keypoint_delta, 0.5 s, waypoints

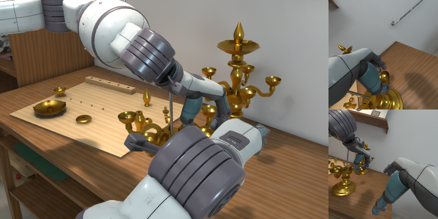R 95 386 566, 3 86 52, 65 -41 64, 119, tips 21 -14 152, 30 130 154, 6 130 155. L 86 434 807, 7 99 11, -82 12 -56, 53, tips 21 -20 153, 34 -93 155, 9 -94 155. Base. Camera 664, -1 42 91, 100 3 0

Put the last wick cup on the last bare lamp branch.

R500500500t500500500i500500500m500500500 L502488502491500495503500503t500503500i500494500m500495500 B500500500
